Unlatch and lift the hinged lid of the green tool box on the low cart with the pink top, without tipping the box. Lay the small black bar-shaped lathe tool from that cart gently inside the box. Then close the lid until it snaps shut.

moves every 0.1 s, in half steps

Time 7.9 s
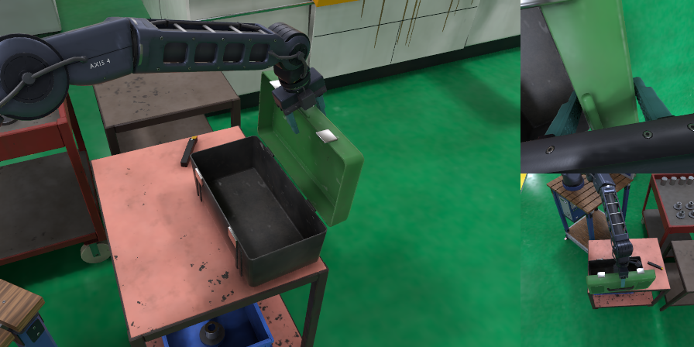C544 R536669473533593516584464541066e416589392

R564524532508500481500
R549522525506500488500
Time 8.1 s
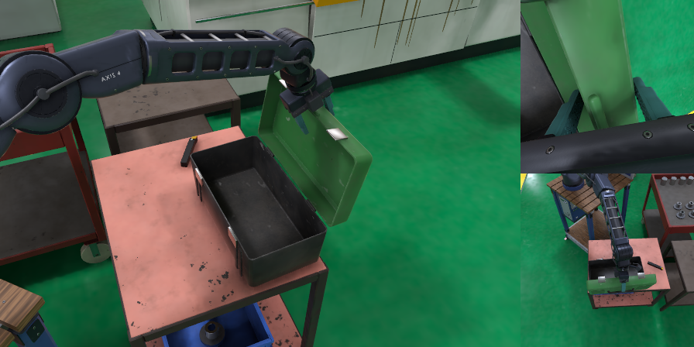C544 R541671476537591518582459540066e419595392

R531516514504500492500
hold
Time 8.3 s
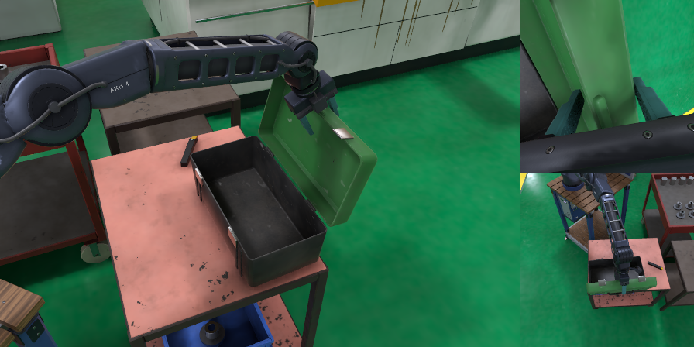C544 R544673477539590519581457540066e422601391

hold
hold
